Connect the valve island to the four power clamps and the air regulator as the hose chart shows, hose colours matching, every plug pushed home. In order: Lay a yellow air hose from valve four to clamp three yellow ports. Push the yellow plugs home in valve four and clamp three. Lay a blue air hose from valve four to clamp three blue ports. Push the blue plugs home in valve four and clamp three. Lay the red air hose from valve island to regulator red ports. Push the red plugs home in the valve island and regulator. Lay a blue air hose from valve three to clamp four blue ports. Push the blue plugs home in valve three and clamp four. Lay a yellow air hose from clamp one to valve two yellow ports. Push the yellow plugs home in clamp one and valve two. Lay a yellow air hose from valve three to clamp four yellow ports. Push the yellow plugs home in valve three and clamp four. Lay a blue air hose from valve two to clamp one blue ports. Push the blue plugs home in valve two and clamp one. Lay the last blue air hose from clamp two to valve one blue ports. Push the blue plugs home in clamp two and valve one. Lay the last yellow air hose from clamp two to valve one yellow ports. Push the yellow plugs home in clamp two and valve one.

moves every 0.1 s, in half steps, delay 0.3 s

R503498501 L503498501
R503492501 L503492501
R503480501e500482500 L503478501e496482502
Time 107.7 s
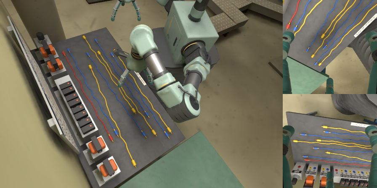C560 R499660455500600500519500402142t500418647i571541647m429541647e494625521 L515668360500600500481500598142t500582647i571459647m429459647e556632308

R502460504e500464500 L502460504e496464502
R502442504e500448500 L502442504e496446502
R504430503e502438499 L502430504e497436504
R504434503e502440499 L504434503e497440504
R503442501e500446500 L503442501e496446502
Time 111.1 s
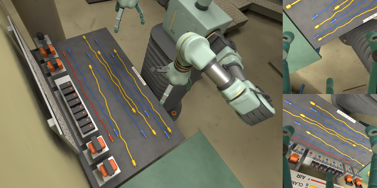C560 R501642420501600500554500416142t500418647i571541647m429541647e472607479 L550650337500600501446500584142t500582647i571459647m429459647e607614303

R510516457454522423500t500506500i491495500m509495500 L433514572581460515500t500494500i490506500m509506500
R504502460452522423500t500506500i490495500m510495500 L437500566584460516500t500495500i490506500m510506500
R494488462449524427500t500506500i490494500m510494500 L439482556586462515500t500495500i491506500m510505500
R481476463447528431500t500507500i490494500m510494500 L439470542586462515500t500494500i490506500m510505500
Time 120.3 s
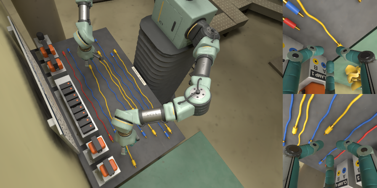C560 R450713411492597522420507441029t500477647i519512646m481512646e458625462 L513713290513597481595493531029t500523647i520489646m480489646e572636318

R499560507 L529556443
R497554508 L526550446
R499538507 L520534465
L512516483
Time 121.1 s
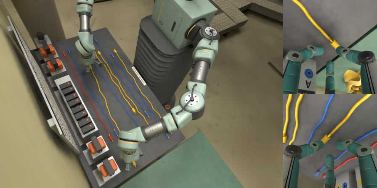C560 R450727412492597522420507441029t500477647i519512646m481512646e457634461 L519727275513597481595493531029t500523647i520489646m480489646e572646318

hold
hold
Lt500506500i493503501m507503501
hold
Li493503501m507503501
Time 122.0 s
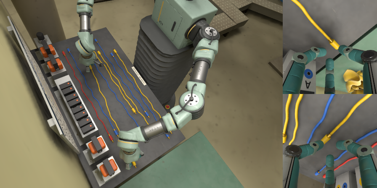C560 R450727412492597522420507441029t500477647i519512646m481512646e457635461 L520727275514597481595493531023t500529647i513492648m487492648e571647318

hold
Li499501500
hold
hold
hold
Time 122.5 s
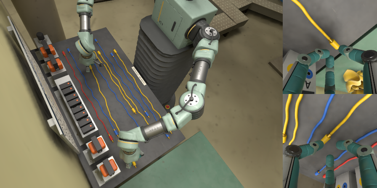C560 R450727412492597522420507441029t500477647i519512646m481512646e457635461 L520727275514597481595493531014t500529647i507496647m493496647e571647318

hold
hold
L503494505
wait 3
Rt500494500i494496501m506496501
hold
Ri494496501m506496501
Ri493496500m507496500
Ri493496499m508496499
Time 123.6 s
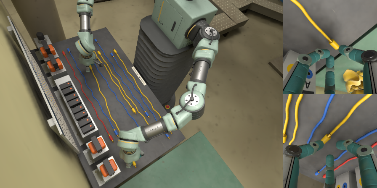C560 R450727412492597522420507441029t500476647i519511647m481511647e457635461 L520727275514597481595493531014t500529647i507496647m493496647e572646318

hold
Ri496498499
hold
hold
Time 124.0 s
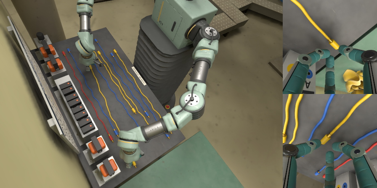C560 R450727412492597522420507441019t500471647i511506648m489506648e457635461 L520727275514597481595493531014t500529647i507496647m493496647e572646318

R502514504 L501514506
R503530505 L502530508
R503540505 L503540510
R503538505 L505536509
R503530505 L504528507
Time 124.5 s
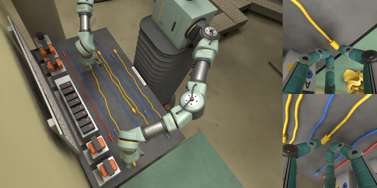C560 R450728412492597522420507441014t500471647i508504647m493505647e457635461 L520727275514597481595493531014t500529647i507496647m493496647e572647318

R505522506 L505520506
R503512505498500501500
R502504504
hold
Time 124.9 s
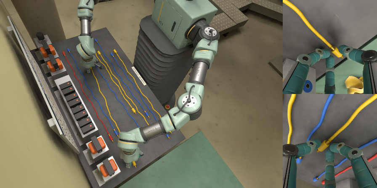C560 R450734412492597523420507441014t500471647i508504647m493505647e457640460 L520734276514597481595492531014t500529647i507496647m493496647e571650319

hold
L502498504
hold
Ri499500500 L502498504
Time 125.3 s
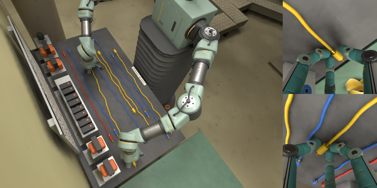C560 R450736413492597522420507441014t500471647i507504647m493504647e457641460 L520735276514597481595493531014t500529647i507496647m493496647e571651319

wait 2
Lt500497502
hold
Ri499500499
Lt500496501
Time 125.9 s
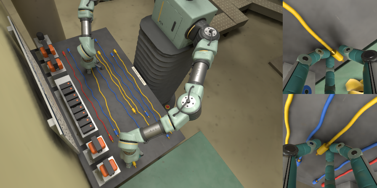C560 R450736413492597522420507441014t500471647i507504647m493504647e457641460 L520736276514597481595493531014t500529647i507496647m493496647e571652319

Ri500500499 Lt500496501i499500499
Ri500501500 Lt500496501
Ri500500501 Lt500495500
Lt500495500
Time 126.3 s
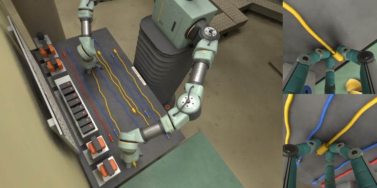C560 R450736413492597522420507441014t500471647i507504646m493504647e457641460 L520736276514597481595493531011t500524649i507496647m493496647e571652319

Lt500494500m501500499
Lt500493499i500501500
Lt500490497m501502498
Lt500487495i499502500m502503498
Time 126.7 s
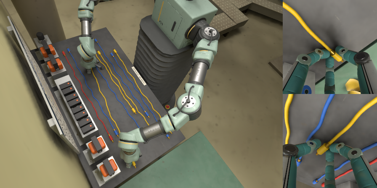C560 R450736413492597522420507441014t500471647i507504647m493504647e457641460 L521736276514597481595493531010t500522650i507495647m493495647e571652319

Ri501501500 Lt500487495i499504500m502505498
Lt500487495i498506499m502507498
Rt500503502i502502500 L502498504
hold
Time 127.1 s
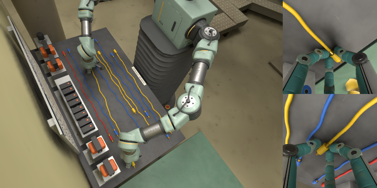C560 R450736413492597522420507441014t500471647i507504647m492504647e457641460 L520736276514597481595492531009t500518650i507494647m493493647e571652319

hold
Rt500504501
Rt500504501i500500501
Rt500504501i498499501
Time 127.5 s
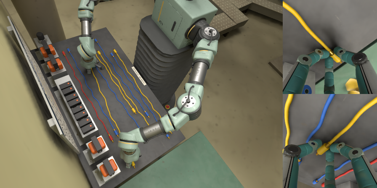C560 R450736413492597522420507441013t500474648i508504646m493505647e457641460 L520736276514597481595493531008t500518650i507494648m493494647e571652319

Rt500504501i497498500
Rt500504501
Rt500505500
Rt500508498i499499498
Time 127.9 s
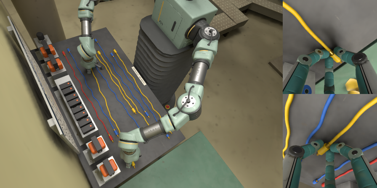C560 R450736413492597522420507441011t500477650i507504647m493505647e457641460 L520736276514597481595493531008t500518650i507494648m493494647e571652319

Rt500512496i500499499
Rt500513495i501499499
Rt500513495i500497499m501497499
Rt500513494i500495498m501494498
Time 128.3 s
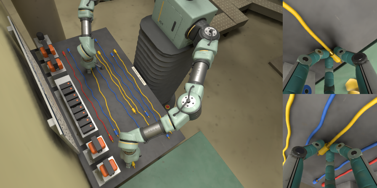C560 R450735413492597522420507441009t500479651i507505647m493505647e457641460 L520736276514597481595493531008t500518650i507494648m493494647e571652319

Ri499493498m502493497
R501498502i498492498m503492497 L502496504
R501496502 L502494504
R501490502501500502500m502493498 L502488504496500500500
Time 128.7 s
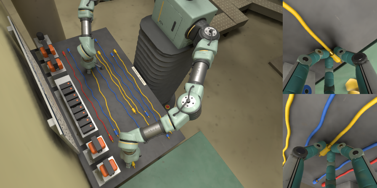C560 R450736413492597522420507441009t500483649i508506647m493507647e457641460 L520736276514597481595493531008t500518650i507494648m493494647e571652319

R504480503506500504500 L501480506493502499500
R509464504514500511500 L500462509482504496500
R521450510522500516500e522468460 L500448513474506493500e499458498
R540440522523500520500e521462462 L499436521470514493500
